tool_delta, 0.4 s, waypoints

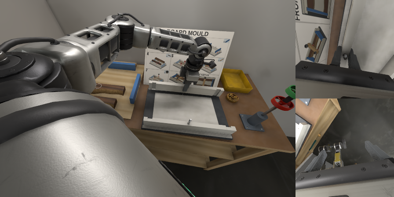R 433 228 -43, 0 100 0, 70 0 -71, 110. L 191 419 403, -2 100 0, -13 0 -99, 19. Base. Head 45 52. Camera 489, 0 79 62, 100 0 0

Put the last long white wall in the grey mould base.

R500500500 L500500516501499500481 B500500500
